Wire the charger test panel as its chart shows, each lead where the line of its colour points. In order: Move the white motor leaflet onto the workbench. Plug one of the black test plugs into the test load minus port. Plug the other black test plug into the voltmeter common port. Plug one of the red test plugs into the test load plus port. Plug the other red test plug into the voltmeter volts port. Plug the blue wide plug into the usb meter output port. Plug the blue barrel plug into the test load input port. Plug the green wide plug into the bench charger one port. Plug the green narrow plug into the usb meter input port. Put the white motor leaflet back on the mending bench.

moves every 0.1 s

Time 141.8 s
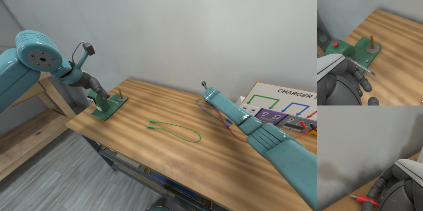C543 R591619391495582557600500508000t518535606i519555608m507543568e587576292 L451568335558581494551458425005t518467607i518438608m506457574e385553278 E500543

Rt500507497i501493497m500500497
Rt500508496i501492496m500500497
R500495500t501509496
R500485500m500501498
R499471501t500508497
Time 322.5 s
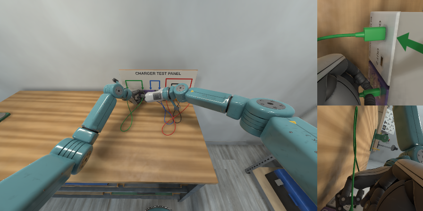C543 R484594372454548575412486455000t521544580i517548625m506544574e576558302 L478602387571511570511401504000t515460605i518444610m506454562e431589286 E500543

R517474481 L500499499500500500500
R514476486
R508485492
hold
hold
hold
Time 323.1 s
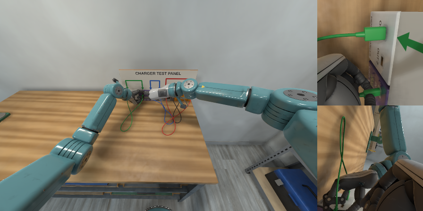C543 R489586367454548575412486455000t521544580i517548625m506544574e587549300 L478602387571511570511401504000t516460606i518444610m506455562e431589286 E500543

hold
hold
R498499500
hold
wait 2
Rt500500502i500503501m500500501
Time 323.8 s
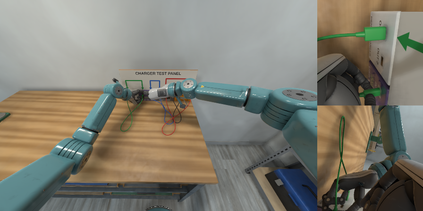C543 R488586367454548575412486455000t521544580i517548625m506544574e586549300 L478602387571511570511401504000t516460606i518444610m506455562e431589286 E500543

Rt499498518i499517504m500501512
Rt496481539i500537504m498514535
Rt495458540i502543501m498537546
Rt495448524i505540496m498557536
Rt498464506m500548515
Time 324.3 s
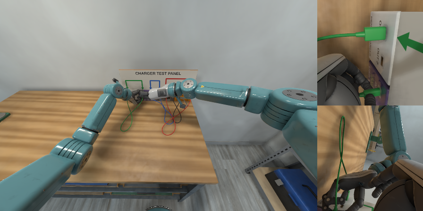C543 R488586367454548575412486455079t516499626i520598627m504589626e586549300 L478602387571511570511401504000t516460606i518444610m506455562e431589286 E500543

Rt499481498m500528502
Rt500493498
hold
hold
R506495496499504502500t500509501i500495500m500495499 Lt506477482i507527477m500501502
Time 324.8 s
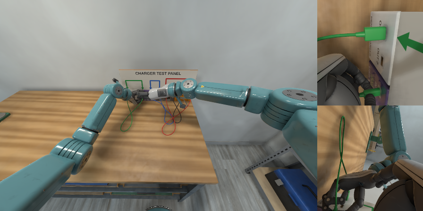C543 R488586367454548575412486455096t516488623i521604625m504606625e586549300 L478602387571511570511401504000t516460606i518444610m506455562e431589286 E500543

R512490492498508503500t500511502i500489501m500489500 L500499500t504488493i504515488m500501505
R517485488498512505500t500514501i500490500m500488500 Lt502505499i500497496m500503508
R520483486497515506500t499511500i500494499m500487500 L499499501t502512502i499491498m500501509
R522482485496517507500t499510500i500493499m500488500 L495498497t501514502i499490498m500500509
R523482485496517507500t500510499i500490499m500488500e516464489 L492497492t500509502i499492500m500499508
